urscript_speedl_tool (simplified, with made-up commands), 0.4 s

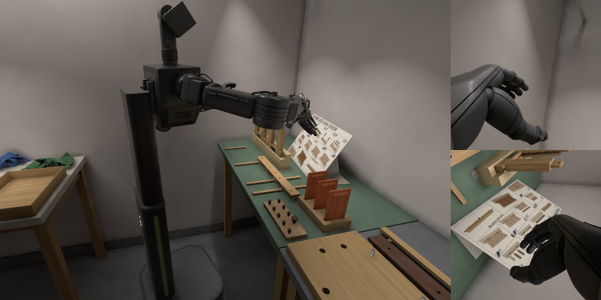R 389 344 993, 70 71 -9, -2 15 99, 30, tips 13 18 105, 17 61 105, 3 61 105, -11 61 103, -23 63 92. L 58 225 1443, 97 12 21, 7 69 -72, 62, tips 13 -2 104, 18 -77 105, 3 -77 106, -11 -78 102, -23 -78 91. Base. Camera 640, 0 39 92, 100 0 0

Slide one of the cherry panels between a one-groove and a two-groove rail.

right: speedl(in_tool([0.068, -0.104, 0.055, -0.19, 0.67, -0.13]), a=5)
right: rq_move(161)
right: set_thumb([0.000, 0.000, 0.000])
right: set_index([0.000, 0.000, 0.000])
right: set_middle([0.000, 0.000, 0.000])
right: set_ring([0.000, 0.000, 0.000])
right: set_little([0.000, 0.000, 0.000])
left: speedl(in_tool([0.001, 0.000, 0.000, 0.00, 0.00, 0.00]), a=5)
left: rq_move(59)
left: set_thumb([0.000, 0.000, 0.000])
left: set_index([0.000, 0.000, 0.000])
left: set_middle([0.000, 0.000, 0.000])
left: set_ring([0.000, 0.000, 0.000])
left: set_little([0.000, 0.000, 0.000])
set_base([0.000, 0.000, 0.000])
